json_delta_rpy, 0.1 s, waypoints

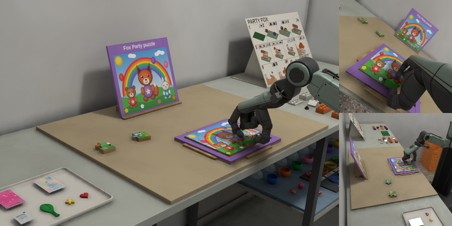R 502 -119 32, 1 4 -100, 91 -42 -1, 21, tips 22 28 130, 23 82 131, 8 54 76, -14 52 67. Base. Camera 324 1197 585, 29 -89 -35, -94 -33 6

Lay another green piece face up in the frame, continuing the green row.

{"arm": {"position": {"x": 0.2, "y": -1.2, "z": -2.7}, "rotation": {"roll": 0.1, "pitch": -0.2, "yaw": -0.8}, "grip": 0.05, "thumb": {"thumb_x": 1.1, "thumb_y": 11.0, "thumb_z": -4.0}, "index": {"index_x": 1.8, "index_y": -11.5, "index_z": -4.4}, "middle": {"middle_x": 0.0, "middle_y": -0.8, "middle_z": 0.5}, "ring": {"ring_x": 0.0, "ring_y": 0.0, "ring_z": -0.1}}, "base": {"forward": -0.2, "left": 0.0, "turn_left": 0.0}}
